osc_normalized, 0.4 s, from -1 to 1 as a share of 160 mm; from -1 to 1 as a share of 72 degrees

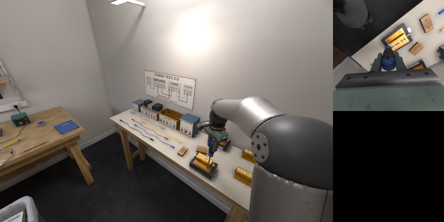R 525 -1 223, 1 -2 -100, 88 47 0, 31. Base. Camera 23 163 684, 87 12 -47, 14 -99 0

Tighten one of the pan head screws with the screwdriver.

[0.013, -0.004, -0.001, 0.000, -0.001, -0.715, 0.61, 0.000, 0.000, 0.000]
